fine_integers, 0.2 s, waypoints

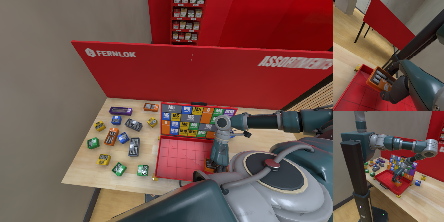R 122 -292 107, -22 14 -97, -81 52 26, 48, tips 15 15 124, 23 78 125, 6 78 126, -10 42 56, -22 42 51. Base. Head -20 55. Camera 119 -31 712, 54 -19 -82, -34 -94 0
12173,-29153,10722,14400,-26303,-3424,4821,1533,1456,12439,2329,7801,12537,600,7753,12552,-1030,4166,5649,-2178,4183,5093,0,0,0,-3476,9610

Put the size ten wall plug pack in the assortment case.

9352,-30221,10236,15710,-24958,-3880,3361,1628,3436,12122,2262,6994,12438,637,6635,12314,-1041,4273,5600,-2138,4190,5055,-8,-4,1,-3472,9611
